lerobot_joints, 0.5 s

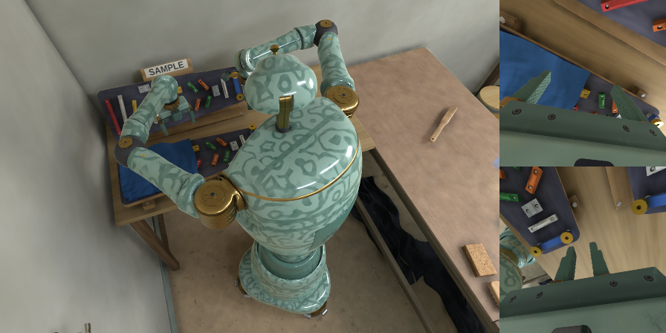R joints 108 46 -97 121 127 -103 52, 419 -173 186, 1 1 -100, 81 -58 0, 25. L joints 98 19 -93 78 124 -105 80, 553 85 151, -1 -1 -100, -21 -98 1, 105. Torso joints 299. Base. Camera -280 398 1120, 43 -33 -84, -67 -74 -5
{"right_j1.pos": 107.8, "right_j2.pos": 45.7, "right_j3.pos": -97.3, "right_j4.pos": 120.7, "right_j5.pos": 127.0, "right_j6.pos": -103.1, "right_j7.pos": 52.2, "right_grip.pos": 23, "left_j1.pos": 98.4, "left_j2.pos": 19.0, "left_j3.pos": -92.8, "left_j4.pos": 77.7, "left_j5.pos": 123.9, "left_j6.pos": -105.3, "left_j7.pos": 79.9, "left_grip.pos": 95, "t1.pos": 298.9, "forward.pos": 0.0, "left.pos": 0.0, "turn_left.pos": 0.0}

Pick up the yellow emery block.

{"right_j1.pos": 107.7, "right_j2.pos": 45.9, "right_j3.pos": -97.2, "right_j4.pos": 120.9, "right_j5.pos": 126.9, "right_j6.pos": -103.1, "right_j7.pos": 52.2, "right_grip.pos": 23, "left_j1.pos": 98.4, "left_j2.pos": 18.9, "left_j3.pos": -92.9, "left_j4.pos": 77.8, "left_j5.pos": 123.9, "left_j6.pos": -105.2, "left_j7.pos": 80.0, "left_grip.pos": 95, "t1.pos": 298.9, "forward.pos": -8.2, "left.pos": -23.8, "turn_left.pos": -8.6}
